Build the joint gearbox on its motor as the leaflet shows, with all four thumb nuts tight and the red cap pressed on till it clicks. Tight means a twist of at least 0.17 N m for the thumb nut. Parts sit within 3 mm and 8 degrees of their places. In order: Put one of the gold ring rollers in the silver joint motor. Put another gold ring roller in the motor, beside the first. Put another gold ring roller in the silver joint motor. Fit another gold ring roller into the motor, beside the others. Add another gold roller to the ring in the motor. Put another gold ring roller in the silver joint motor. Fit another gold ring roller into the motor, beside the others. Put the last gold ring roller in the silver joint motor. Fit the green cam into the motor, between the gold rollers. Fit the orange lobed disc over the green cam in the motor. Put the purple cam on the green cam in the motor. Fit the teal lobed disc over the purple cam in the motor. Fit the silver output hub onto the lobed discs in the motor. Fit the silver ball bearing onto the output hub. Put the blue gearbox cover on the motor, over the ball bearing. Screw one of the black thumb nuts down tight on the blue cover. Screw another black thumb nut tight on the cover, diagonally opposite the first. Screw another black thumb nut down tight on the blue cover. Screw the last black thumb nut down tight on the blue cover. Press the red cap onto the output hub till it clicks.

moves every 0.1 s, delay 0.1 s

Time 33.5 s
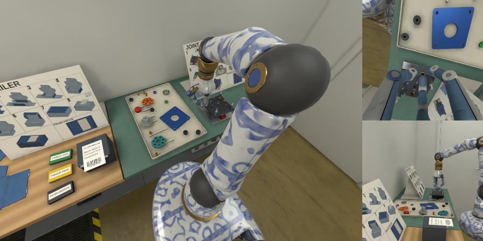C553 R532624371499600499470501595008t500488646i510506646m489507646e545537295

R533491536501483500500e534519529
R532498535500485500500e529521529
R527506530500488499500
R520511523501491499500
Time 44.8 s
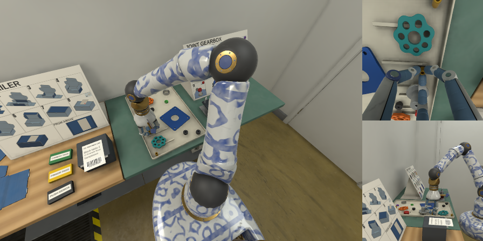C553 R466650345500600499400500497009t500487646i511506647m490506647e532546320

R500499500
R500495500i495498497m504497497
R500487500e500494491
R500475500
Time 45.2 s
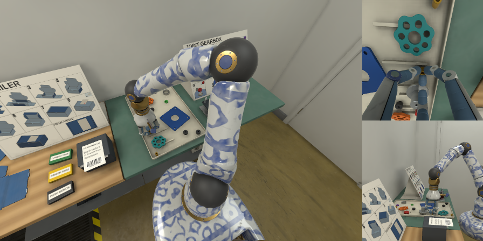C553 R466649345500600499400500497008t500488646i510506646m490506646e532545320

R501465500
R507463503500502500500
R514468506499504499500
R527477513499506499500
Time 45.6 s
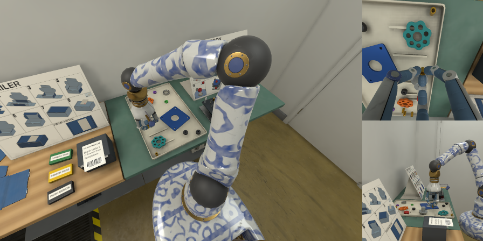C553 R468636346500600500400500498008t500488646i510506646m489506646e535541311

R538487519500507500500
R544491522500508500500
R545493523500510499500
R545493524500511499500
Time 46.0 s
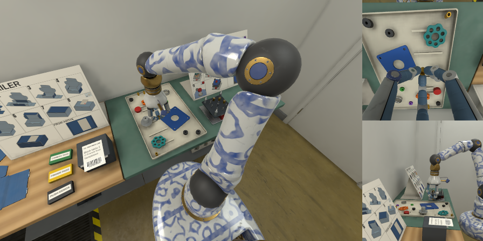C553 R485628354499600500401499511008t500488646i510506646m489506646e545540303

R545493523500511499500
R546493523500511499500
R545493523500511499500
R545493523500511500500
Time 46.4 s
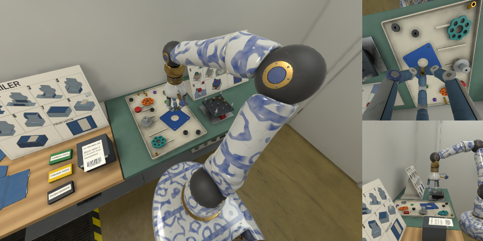C553 R505625364500600499404500527008t500488646i510506646m489506646e552541301

R545493522500511500500
R546493523500511499500
R545493523500510499500
R545495523500509499500
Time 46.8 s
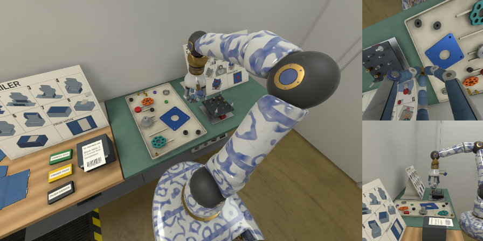C553 R525622374499600499409500543008t500488646i510506646m489506646e558544302

R543498522501508499500
R534505518501507499500
R525511513500506499500
R515513507e503504506
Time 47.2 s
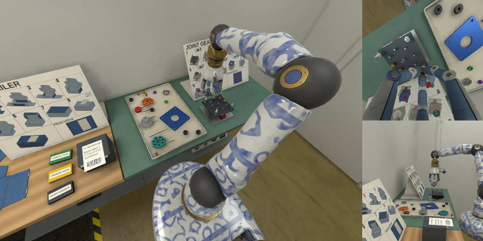C553 R541623383499600499415500553008t500488646i510506646m489506646e564549306

R506511503501502499500
R501506501
hold
hold
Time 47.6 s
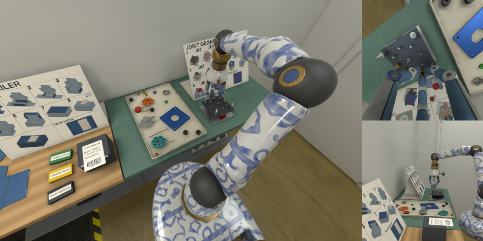C553 R544627384500600499417500555008t500488646i510506646m489506646e564549307

hold
hold
Ri496498498m504498498
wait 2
R500501500
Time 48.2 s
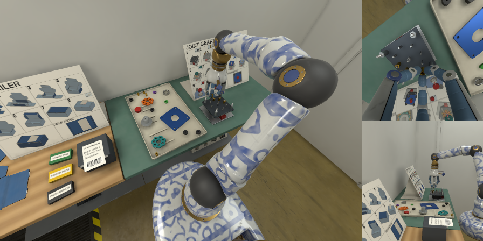C553 R544627384500600499417500555008t500488646i510506646m490506646e564549307

R500504500
R500510499
R500515499
R500513500
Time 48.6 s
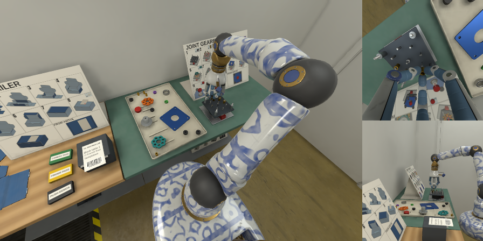C553 R544630384500600499417500555008t500488646i510506646m490506646e565549307

R500509500
R501508500
R501508500
R500509500
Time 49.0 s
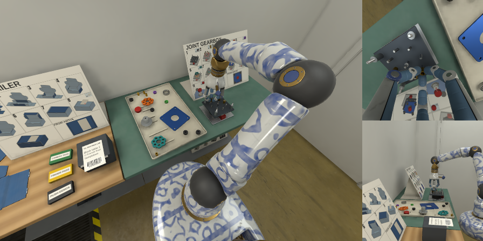C553 R544635384500600499417500555008t500488646i510506646m490506646e566551308

R499508500
R500506500
R500505500
hold
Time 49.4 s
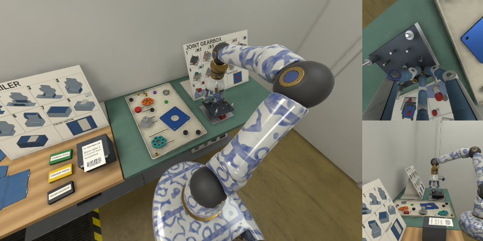C553 R544638384500600499417500555008t500488646i510506646m489506646e567552309

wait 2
Rt500502499i498499499m502499499
Rt500499500i499500500m501500500
Ri501500500m499500500
Rt500498500i502501500m499501500
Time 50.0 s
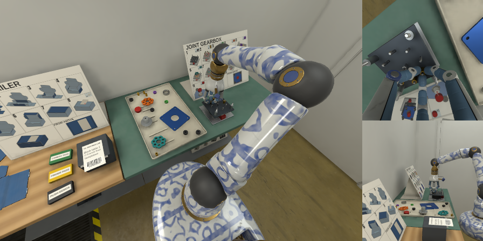C553 R544638384500600499417500555010t500487646i511506646m489506646e567552309

Rm498501500
hold
Rt500499500i501501500
Rt500499500i501501500
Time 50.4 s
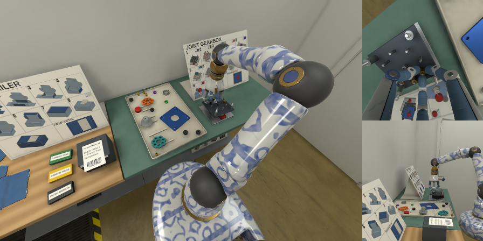C553 R544638384500600499417500555013t500485646i512507646m487507646e567552309

R500497500t500499500
R500493500
R500488500i501500500m499501500
R500485500
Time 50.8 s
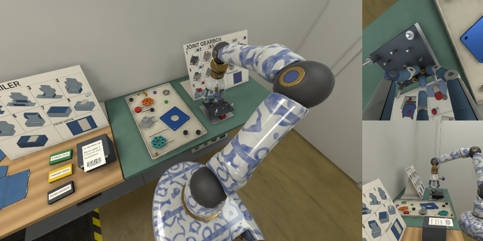C553 R544635384500600500417500555015t500484646i513508646m487508646e566551308

R500484499
R500484500
R500488500
R500494500
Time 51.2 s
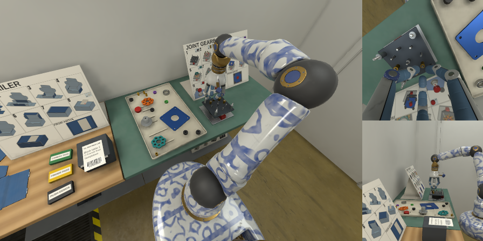C553 R544629384500600500417500555016t500484646i514508646m486508646e565550307

R500498500
hold
hold
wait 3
R498494498500499500500
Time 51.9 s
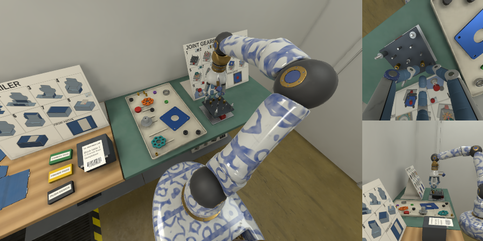C553 R544629384500600499417500555016t500484646i514508646m486508646e565550307

R495488495500498500500t500507497i491495496m509495496
R486488486500497500500t500502500i499499500m501499500
R476491476500495500500t500505498i494497497m506496497
R469498469500493500500t500513494i484491490m516491490e483484477
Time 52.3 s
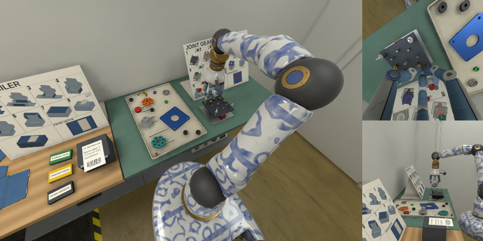C553 R540624380500600500415500552008t500488645i510506645m490506645e563547304

R465505465499492500500t500501500i498499500m502499500e482485477
R463509463499491500500t500506497i491495495m508495495e484487478
R463510462499490501500t500495503i505503504m495503504e487490480
R464510463499490501500i505503503e491493483
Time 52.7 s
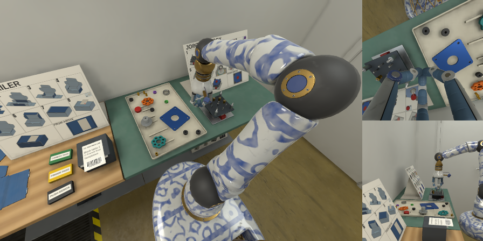C553 R523627362500600500408500539000t500491645i506503644m493503644e554539291

R463510463499490501500t500496502m496503503e495496487
R463510463499489501500e499498491
R463510462499489501500e501499494
R463510463499489501500e500500498
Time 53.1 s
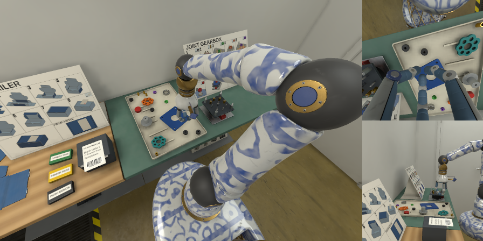C553 R506631346500600500403500524009t500487647i511506646m489506647e552538287

R464511463499489501500e497499501
R463511463499490501500e494498502
R463510463499491501500e489497503
R463510463499491501500e485496503
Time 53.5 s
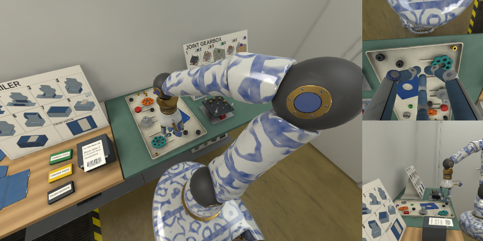C553 R490636330501600500400501509009t500487647i511506646m489506647e548537287

R465510465499492501500
R470513470499493501500
R477516477499495501500
R487515487499497501500
